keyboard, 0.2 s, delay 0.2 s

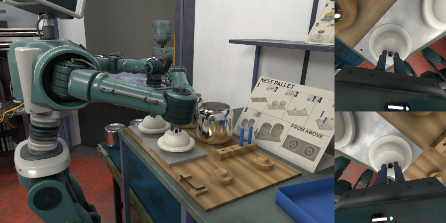R 37 381 959, 0 100 -1, 96 0 -27, 21. L -58 381 1135, -1 100 0, -42 0 -91, 21. Base. Camera 497, 0 31 95, 100 0 0

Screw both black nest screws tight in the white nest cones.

R> i1 q25 L> q26
